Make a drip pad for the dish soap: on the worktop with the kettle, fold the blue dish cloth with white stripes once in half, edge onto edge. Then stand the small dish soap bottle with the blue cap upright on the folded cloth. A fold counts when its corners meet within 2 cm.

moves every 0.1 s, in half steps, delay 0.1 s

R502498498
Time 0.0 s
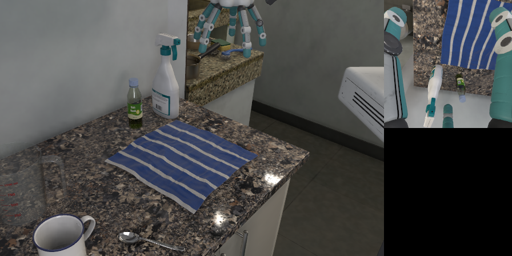C530 R526568477500600500401500489158t500410647i585472647m553573647r447573647l415472647e606459433

R514522491t500504500i496501500m498497500r502497500l504501500
R533560480t500507500i493502500m496494500r504494500l507502500
R545584472t500510500i491503500m494492500r506492500l509503500
R545590470t500510500i491503500m494492500r506492500l509503500
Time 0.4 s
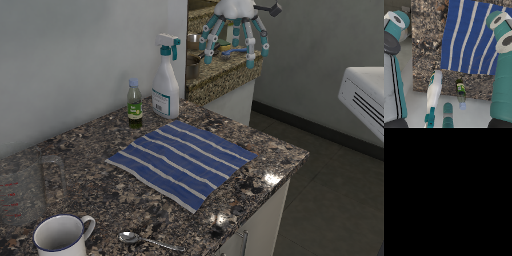C530 R531579473500600500401500489149t500418647i578474647m548567647r452567647l422474647e606460433

R543592472t500508500i490503500m494492500r506492500l510503500
R541594474500498500500t500506500i490503500m494492500r506492500l510503500
R537594476t500505500i490504500m494491500r506491500l510504500
R535594478t500506500i490504500m494491500r506491500l510504500
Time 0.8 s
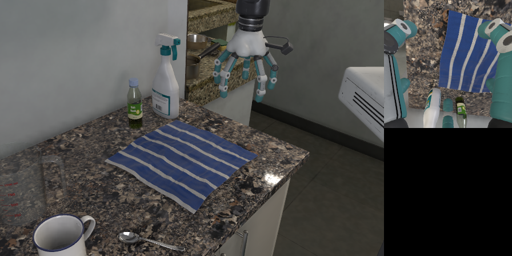C530 R539600468500600500401500488125t500427647i566478647m541556647r459556647l434478647e601462435

R533590480t500507500i490504500m494491500r506491500l510504500
R529584480t500507500i490503500m493491500r507491500l511503500
R525576483t500508500i489503500m493491500r507491500l511503500
R521570487t500508500i489503500m493491500r507491500l511503500
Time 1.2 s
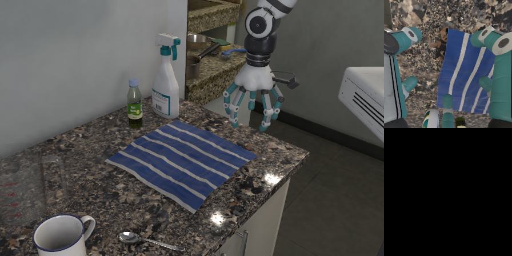C530 R546620464501600500401500488098t500438647i552483647m532544647r468544647l448483647e593469439

R516550491t500509500i489504500m493491500r507491500l511504500
R510520495t500508500i489504500m493491500r507491500l511504500
Rt500509500i489504500m493490500r507490500l511504500
Rt500510500i494502500m497495500r503495500l506502500
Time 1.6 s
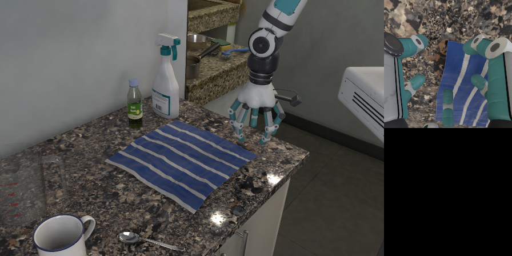C530 R547625463500600500401500488073t500449647i539487647m524533647r476533647l461488647e589472441

Rt500511500i495501500m497496500r503496500l505501500
Rt500511500
Rt500506500
Rt500502499i498501499m499498499r501498499l502501499
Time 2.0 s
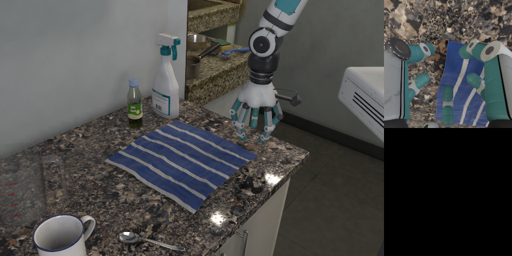C530 R547625463500600500401500488060t500460647i535488647m522530647r478530647l465488647e589472441

Rt500503500i499500500m500499500r500499500l500500499
hold
Rt500502500l499500500
hold
R504502498
R514516491
R523532485
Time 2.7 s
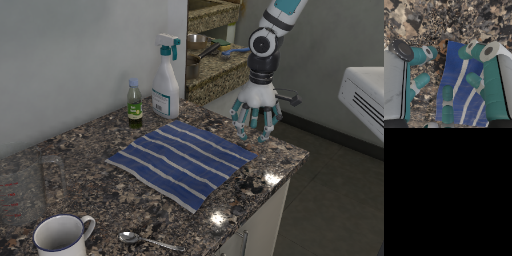C530 R547626463500600500401500488059t500462647i535488647m522530647r478530647l464488646e589473441

R523542485500498502500
R517544489
R512542495
R504536498
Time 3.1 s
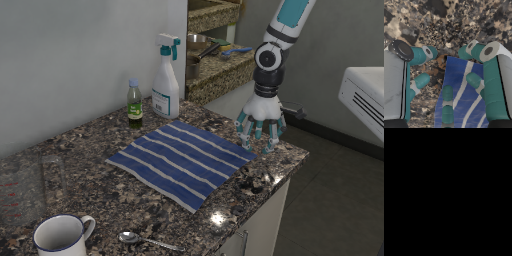C530 R551636460500600500401500488059t500462647i535488647m522530647r478530647l464488646e584478444

R502528500
R502520500
R502510500
Rr500501500
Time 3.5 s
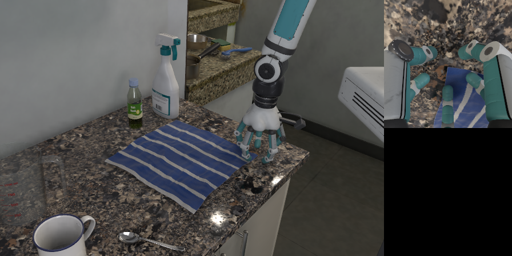C530 R551641460499600500401499487058t500462647i535488647m522529647r478529647l464488646e581481445

Rm500501500
hold
Ri501500500m495494502r505494502
hold
Rr505494502
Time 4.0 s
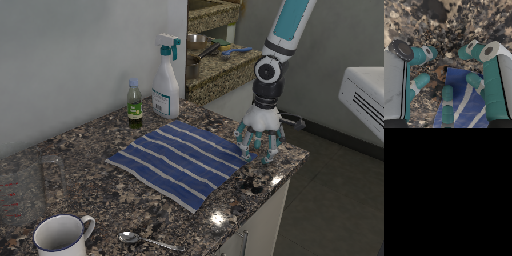C530 R551640460499600500401499487052t500462647i536488647m520526648r481526648l464488646e581481445

Rm495494501r505494501
Rm495494501r505494501
Rm495494500r505494500
Rm495494500r505494500
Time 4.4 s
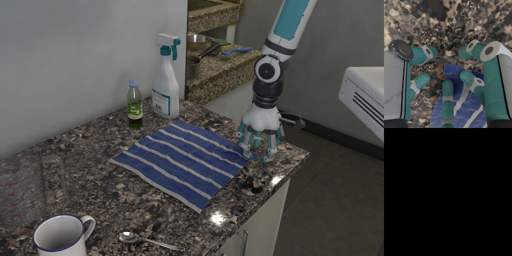C530 R551640460498600500401498487042t500463647i536488647m515520648r485520649l464488646e581481445

Rm495494500r505493499
Rm495493499r505493499
Rm494492498r506492497
Rm494491496r507491496
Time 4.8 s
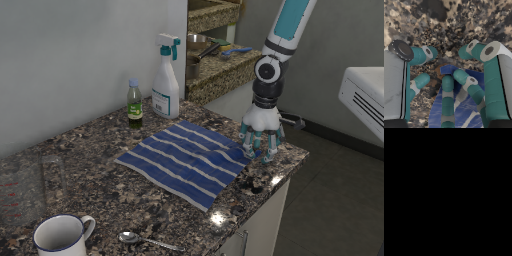C530 R551640460499600500401499487028t500463647i536488647m508511647r492511647l464488646e581481445

Rm495493497
hold
hold
hold
